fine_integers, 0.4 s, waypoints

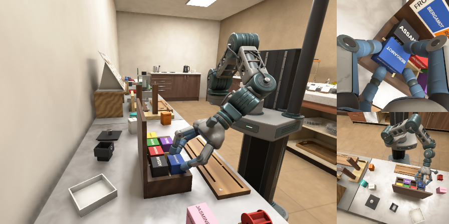R 601 147 94, 70 -22 -67, -30 -95 0, 59, tips 0 -39 157, 37 0 156, 0 39 157, -31 0 155. Camera 870 507 376, -49 -82 -28, -86 51 2
60116,14692,9379,27348,-4293,12086,5948,0,-3903,15676,3724,0,15634,0,3945,15725,-3128,0,15477

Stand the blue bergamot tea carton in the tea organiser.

59560,13813,12220,27223,-4607,11935,5951,0,-3979,15674,3764,0,15644,0,3957,15719,-5098,0,15905
